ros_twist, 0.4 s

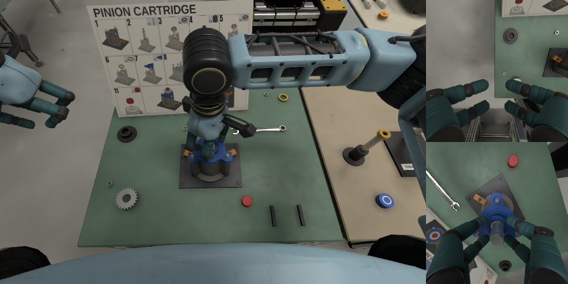R 353 1 133, 1 0 -100, -86 51 -1, 30, tips 19 -23 131, 19 23 130, -19 21 130, -19 -21 131. L 361 308 217, -1 0 -100, 0 -100 0, 22, tips 19 19 109, 19 -19 109, -19 -19 109, -19 19 109. Base. Camera 120 0 544, 49 -2 -87, -3 -100 0

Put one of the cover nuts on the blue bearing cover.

right_twist: {linear: {x: 0.009, y: -0.126, z: 0.102}, angular: {x: 0.00, y: 0.00, z: 0.00}}
right_gripper: {position: 0.032}
right_thumb: {thumb_x: 0.000, thumb_y: 0.000, thumb_z: 0.000}
right_index: {index_x: 0.000, index_y: 0.005, index_z: 0.002}
right_middle: {middle_x: 0.000, middle_y: 0.011, middle_z: 0.003}
right_ring: {ring_x: 0.000, ring_y: -0.007, ring_z: 0.000}
left_twist: {linear: {x: 0.002, y: -0.004, z: 0.005}, angular: {x: 0.00, y: 0.00, z: 0.00}}
left_gripper: {position: 0.022}
left_thumb: {thumb_x: 0.000, thumb_y: 0.000, thumb_z: 0.000}
left_index: {index_x: 0.000, index_y: 0.000, index_z: 0.000}
left_middle: {middle_x: 0.000, middle_y: 0.000, middle_z: 0.000}
left_ring: {ring_x: 0.000, ring_y: 0.000, ring_z: 0.000}
cmd_vel: {linear: {x: 0.000, y: 0.000}, angular: {z: 0.000}}
